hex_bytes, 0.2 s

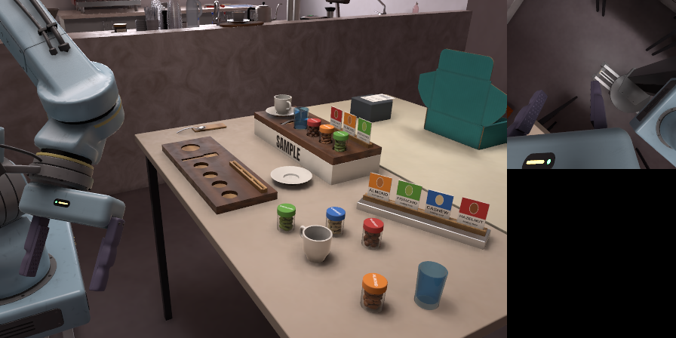R -238 292 385, -19 77 -61, -97 -5 23, 72. Base. Camera 542, 0 42 91, 100 0 0

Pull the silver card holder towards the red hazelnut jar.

69970F74388C84076F000800800800
